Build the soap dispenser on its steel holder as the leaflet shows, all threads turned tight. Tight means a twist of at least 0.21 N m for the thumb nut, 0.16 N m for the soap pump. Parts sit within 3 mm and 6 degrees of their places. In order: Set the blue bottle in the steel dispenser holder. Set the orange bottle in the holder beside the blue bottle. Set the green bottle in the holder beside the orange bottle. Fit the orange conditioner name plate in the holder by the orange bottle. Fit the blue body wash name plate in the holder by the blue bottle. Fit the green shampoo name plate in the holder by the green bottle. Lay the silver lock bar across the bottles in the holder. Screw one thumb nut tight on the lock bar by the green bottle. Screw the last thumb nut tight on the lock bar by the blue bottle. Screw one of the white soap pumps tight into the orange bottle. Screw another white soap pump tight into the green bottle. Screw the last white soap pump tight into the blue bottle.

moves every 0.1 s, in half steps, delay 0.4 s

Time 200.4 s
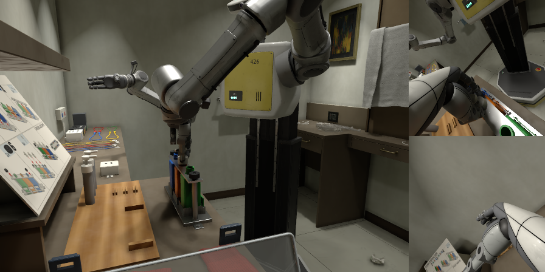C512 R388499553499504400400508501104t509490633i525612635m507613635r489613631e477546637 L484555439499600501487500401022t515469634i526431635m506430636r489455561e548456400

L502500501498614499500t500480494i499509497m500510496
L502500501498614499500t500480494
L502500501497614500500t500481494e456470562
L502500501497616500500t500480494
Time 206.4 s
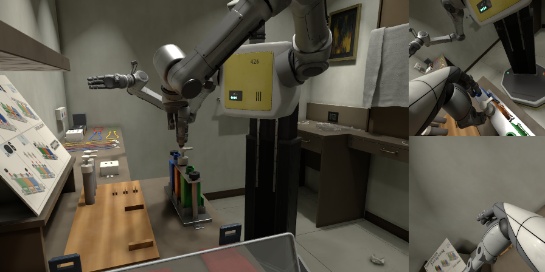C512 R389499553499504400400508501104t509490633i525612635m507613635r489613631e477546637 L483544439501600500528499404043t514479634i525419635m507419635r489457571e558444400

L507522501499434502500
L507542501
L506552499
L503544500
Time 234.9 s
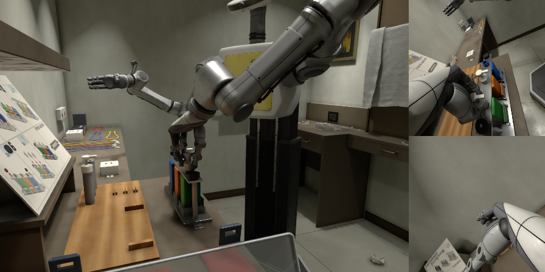C512 R388499553499504400400508501104t509490633i525612635m507613635r489613631e477546637 L489554421500600500573500431023t515469634i525429635m507430635r488453560e576457391

L502502501500586500500t500474490i498513496m499512495
L502502501500610500500t499475491i498512496e419534510
L502502501500616500500t499476492m499511496
L502502501500616500500t499476493i497512497
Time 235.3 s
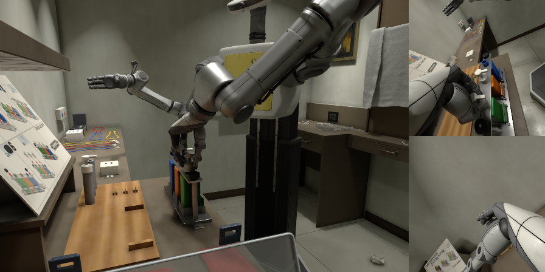C512 R389499553499504400400508501104t509490633i525612635m507613635r489613631e477546637 L489555421500600500572500430022t515469634i526430635m508431635r488453560e576457391

L503502503500614497500t499476492
L503502503498614496500t499475492
L503502503498616499500t499476492e404500550
L503502503498616499500t499477492i499511496
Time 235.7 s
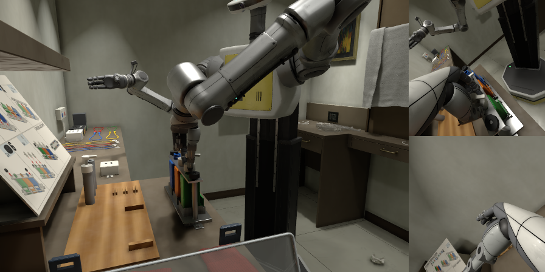C512 R388499552499504400400508501104t509490633i525612635m507613635r489613631e477546637 L489555421499600500511500401022t515469634i526430635m507431635r488453560e563464392

L504502501498616499500t499478493m499510496
L504502501497616497500t499478493
L504502501498616499500t499476492i498512497m500511496e450466547
L504502501498616499500t500473490i498513496m500512495
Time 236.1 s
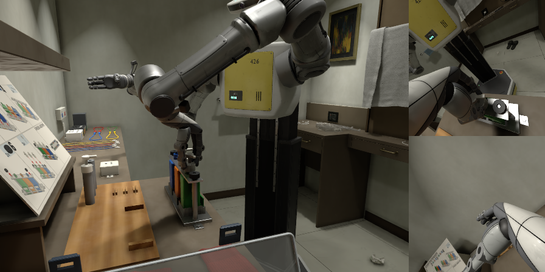C512 R388499552499504400400508501104t509490633i525612635m507613635r489613631e477546637 L489555421499600501428500430023t515469634i525429635m507431635r488453560e540465402

L504502501498616499500t500472490
L506502499497614500500t500473490
L506502499497614500500t500473491
L506502499498614499500t500473491e508452515
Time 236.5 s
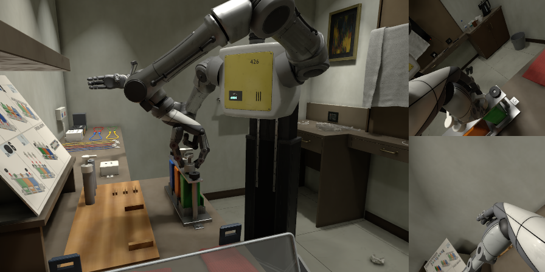C512 R388499553499504400400508501104t509490633i525612635m507613635r489613631e477546637 L489555422499600501400500494022t515469634i526430635m507431635r488453560e533461408

L504502498498616499500t500473491m499512496
L504500498500616500500t500473491
L504500498500616500500t500474491m499511496
L504502498500614500500t499474491i498512496e550464484
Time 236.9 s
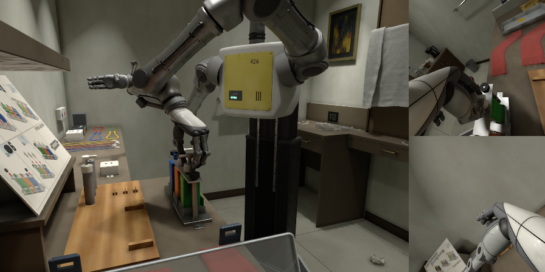C512 R388499553499504400400508501104t509490633i525612635m507613635r489613631e477546637 L489556422499600500427500569022t515469634i526430635m507431635r488453560e531452413

L504502498500614500500t499475492m500511496
L504502498500614500500t499475492e568474471
L504502498499614502500t499474492
L504502498499614502500t499474491
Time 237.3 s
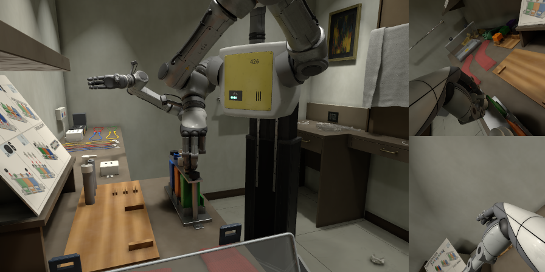C512 R389499553499504400400508501104t509490633i525612635m507613635r489613631e477546637 L489556421500600500500500600022t515469634i526430635m507431635r488453560e537443413

L504502498502614501500t499475491e563490477
L501502498502614501500t499475492
L501502498502614501500t499474491
L503502500500614500500t500473490
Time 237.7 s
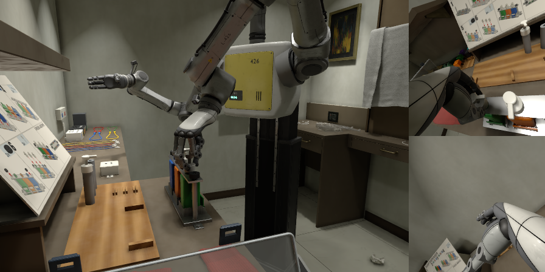C512 R389499553499504400400508501104t509490633i525612635m507613635r489613631e477546637 L489556421500600499579500561022t515469634i526430635m507431635r488453560e554436406

L501502498500614500500t499473491e447498529
L501502498500614500500t499473491
L503502500501614498500t499473490i498513496e434526520
L503502500501614498500t499473491e424534525
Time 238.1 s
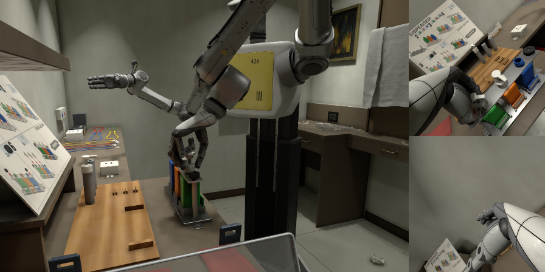C512 R389499552499504400400508501104t509490633i525612635m507613635r489613631e477546637 L489556421500600500599500484022t515469634i526430635m507431635r488453560e555431409

L503502500501606498500t499474491i498512496e414532540
L503500500500570500500t499474491
Lt499475491
Lt499475491
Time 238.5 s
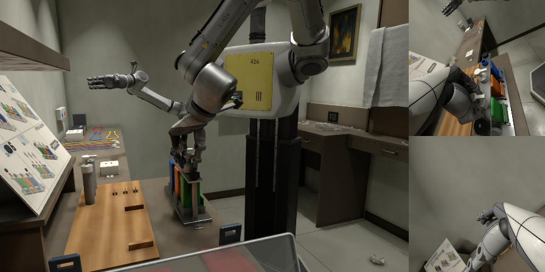C512 R388499553499504400400508501104t509490633i525612635m507613635r489613631e477546637 L489556421499600500564500424022t515469634i526430635m507431635r488453560e547434412

Lt499475491
Lt499481494i499509497m500509496
Lt499494498i500503499m500503499
Lt500501500i500499500m499500500
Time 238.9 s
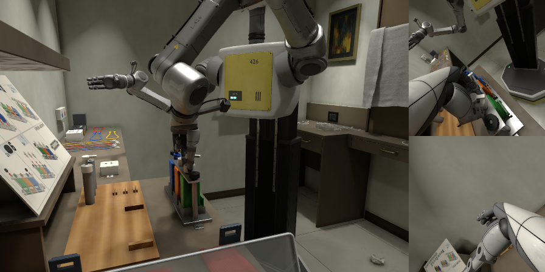C512 R388499553499504400400508501104t509490633i525612635m507613635r489613631e477546637 L489556421499600500519500402022t515469634i525430635m507431635r488453560e536437417

L503500500m500499500
hold
Lt500501500i500499500m501499500
Lt500503500i500497500m500497500
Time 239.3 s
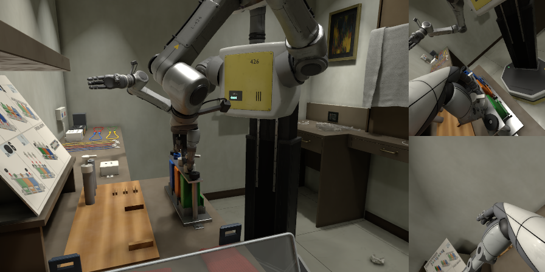C512 R388499553499504400400508501104t509490633i525612635m507613635r489613631e477546637 L489556421499600500519500402024t515470634i526429635m507430635r488453560e536437417

Lt499507500i500492500m500492500r500501503
Lt499508500i500491501m499489500r501503507
Lt499507500i500494500m500493500r501503507
Lt499507500i500499500m500498500r500502506
Lt499508501r500500504
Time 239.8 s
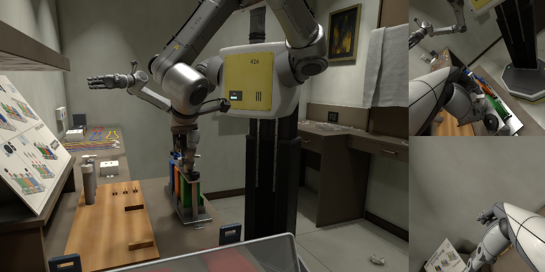C512 R388499552499504400400508501104t509490633i525612635m507613635r489613631e477546637 L489556421500600500519500402032t515473634i526424635m507425635r488453561e536438417

L503496497r500500503
L504478498t499509501
L504456498
L503442500t499503500
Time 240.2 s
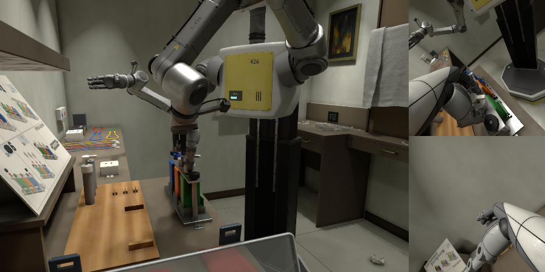C512 R388499553499504400400508501104t509490633i525612635m507613635r489613631e477546637 L489556421500600500519500402040t514475633i526419635m507419635r489457569e536438417

L502442501500494500500t500497500
L502462501501456498500e520462514
L503486500500414500500
L503498500500392500500t500498500
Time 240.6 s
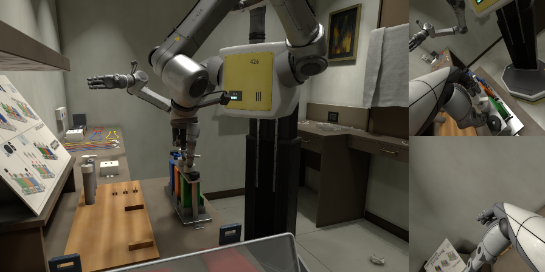C512 R388499552499504400400508501104t509490633i525612635m507613635r489613631e477546637 L489549421499600500519500402048t513483634i526419635m507419635r489456571e538432419

L506498499500388500500
L503498500500386500500
L502498501500386503500
L502500501500386503500
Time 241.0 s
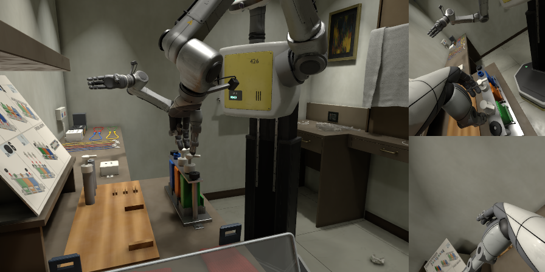C512 R388499553499504400400508501104t509490633i525612635m507613635r489613631e477546637 L488544421500600500555500417045t513480634i526419635m507419635r489456571e543426421

L506502499500386500500e581548422
L510500498501388498500e549560432
L506496499500388500500e494548466
L502496501499388502500
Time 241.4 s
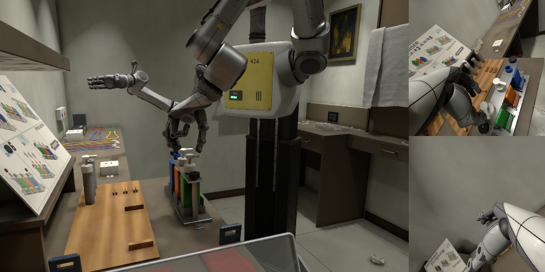C512 R388499553499504400400508501104t509490633i525612635m507613635r489613631e477546637 L488544421500600500598500483044t514479634i526419635m507419635r489456571e553420420

L499500504497386500500e414520525
L500500503497386500500
L502500501498388499500e410518539
L503500500500388500500
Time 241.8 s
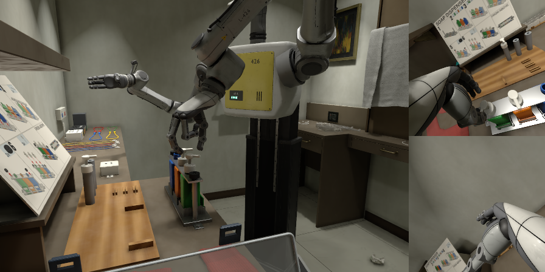C512 R389499552499504400400508501104t509490633i525612635m507613635r489613631e477546637 L489544421500600501574499567044t514479634i526419635m507419635r489456571e560430408

L503500500500386500500
L502500501498386499500e439540520
L500502503500388497500
L500502503500388500500
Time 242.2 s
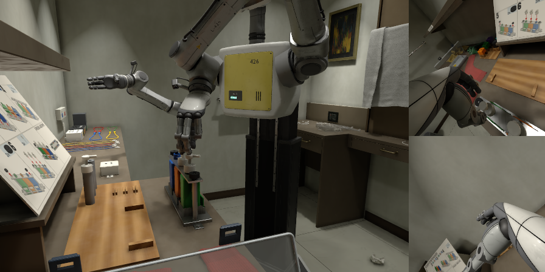C512 R388499553499504400400508501104t509490633i525612635m507613635r489613631e477546637 L489544421500600500503500600044t514479634i526419635m507419635r489456571e543434415

L502500501500388500500e476546491
L503500500500388500500
L503502500502388501500
L501502498502386501500e509544471
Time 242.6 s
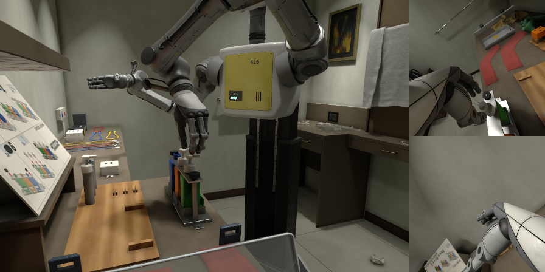C512 R388499553499504400400508501104t509490633i525612635m507613635r489613631e477546637 L489544421500600500429500571044t514479634i526419635m507419635r489456571e534442416

L503500497502386501500
L503500500500388500500
L503500500502388501500
L503500500502386501500e561516455
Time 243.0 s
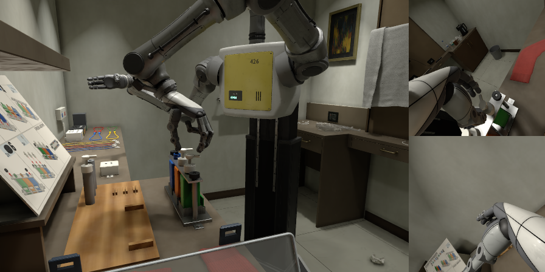C512 R388499552499504400400508501104t509490633i525612635m507613635r489613631e477546637 L489544421500600500400500498044t514479634i526419635m507419635r489456571e533451412

L504500498500386503500
L504500498500388503500
L503500500500386503500
L503500500502386501500e594484469
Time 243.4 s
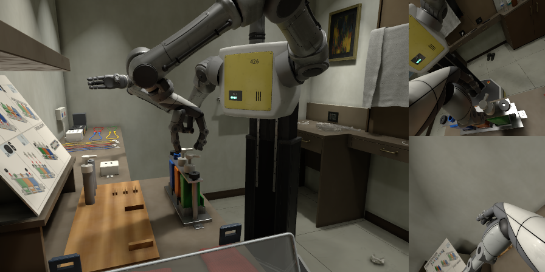C512 R388499553499504400400508501104t509490633i525612635m507613635r489613631e477546637 L489544421501600500425500434044t514479634i526419635m507419635r489456571e540455406

L503500500500386503500
L503498500500386503500
L503498500500386503500
L503498500500386503500
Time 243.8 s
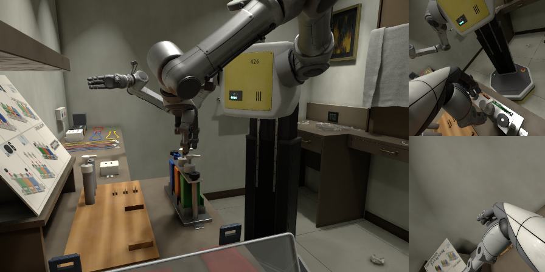C512 R389499552499504400400508501104t509490633i525612635m507613635r489613631e477546637 L489544421501600500506499400044t514479634i526419635m507419635r489456571e561453396

L503498500499386504500
L502498501497386503500
L502498501497388503500
L500496500497388503500e453444544
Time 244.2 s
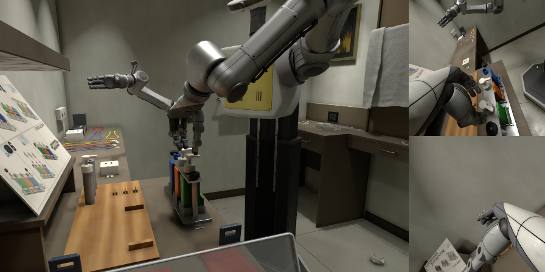C512 R389499553499504400400508501104t509490633i525612635m507613635r489613631e477546637 L489544421502600500569499428044t514479634i526419635m507419635r489456571e573448394

L501496498497386503500e455476525
L507500498497386500500e454512506
L510506498497394497500e449540489
L512526502497432497500e458560478
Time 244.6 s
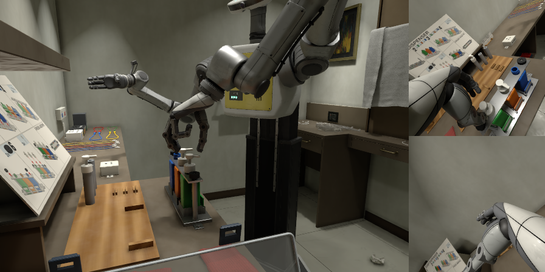C512 R388499553499504400400508501104t509490633i525612635m507613635r489613631e477546637 L488544421500600502599500510044t514479634i526419635m507419635r489456571e573432403

L509544505e467562477
L505548504e476552482
L504542501497500500500
L504530501
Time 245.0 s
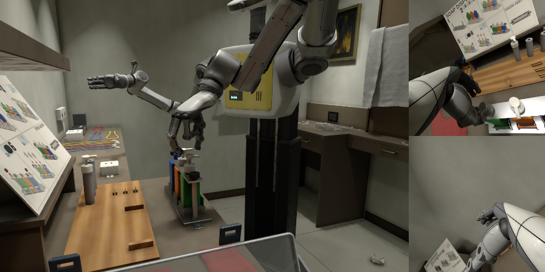C512 R389499553499504400400508501104t509490633i525612635m507613635r489613631e477546637 L488545421499600502572499569044t514479634i526419635m507419635r489456571e567435402

L503518500
L502508501
hold
hold
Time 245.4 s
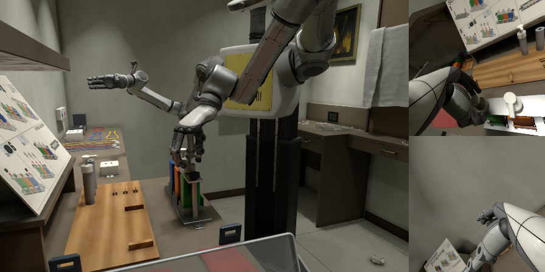C512 R389499552499504400400508501104t509490633i525612635m507613635r489613631e477546637 L489555421500600500568500573044t514479634i526419635m507419635r489456571e561447398

L504498501
hold
L504496501
L504496501e508506494
L504496501e508510494
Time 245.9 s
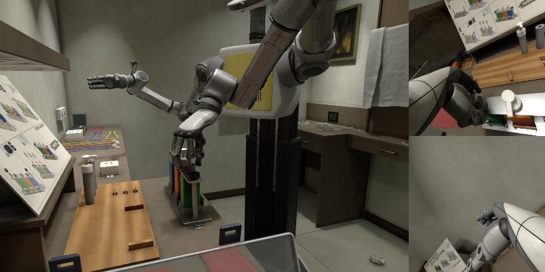C512 R388499553499504400400508501104t509490633i525612635m507613635r489613631e477546637 L489556422500600500569500573044t514479634i526419635m507419635r489456571e560448398

hold
hold
hold
Lt501496500i500503500m500504500
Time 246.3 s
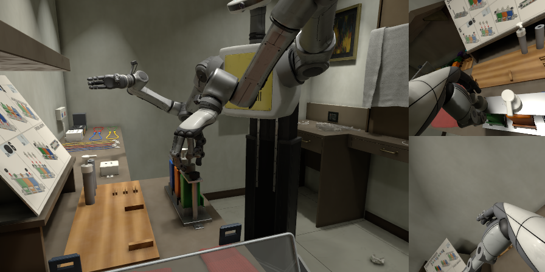C512 R388499553499504400400508501104t509490633i525612635m507613635r489613631e477546637 L489556422500600500569500573044t514479634i526419635m507419635r489456571e562449397

Lt501492500i500506500m500507500
Lt502490500i500509500m500510500
Lt501495500m500505500
Lt501496500i500505500m500506500
Lt500500499i499500500m500502499
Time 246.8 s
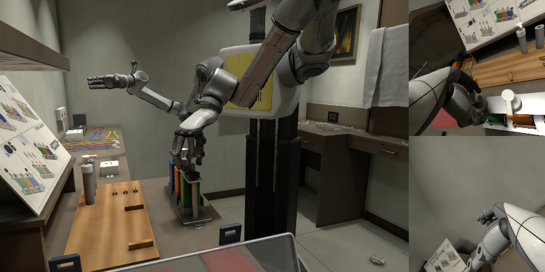C512 R388499553499504400400508501104t509490633i525612635m507613635r489613631e477546637 L489556422500600500569500573040t514477634i526421635m507421635r489456571e562450397

Lt501483495i499507498m499509497r500500499
Lt503469488i498515495m499515493r500500497
L503498500500522500500t504463484i498519493m499519491
L503498500500564500500t504465485r500500497
